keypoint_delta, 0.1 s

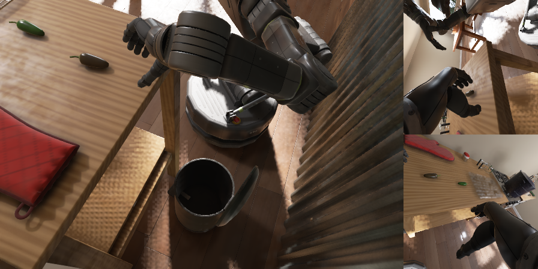R -119 305 730, 0 100 0, -92 0 -39, 96, tips 15 -12 123, 21 106 124, 4 106 125, -13 107 122, -28 104 102. L -86 394 379, -54 84 5, 8 11 -99, 59, tips 15 -10 124, 21 -83 125, 4 -84 125, -12 -85 122, -28 -86 109. Camera 1367, 7 86 50, 100 -8 0

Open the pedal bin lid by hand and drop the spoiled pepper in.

R500500500500500500500501500 L447482520497499508514508500t500501500i499500500m500500500r500500500l501499501
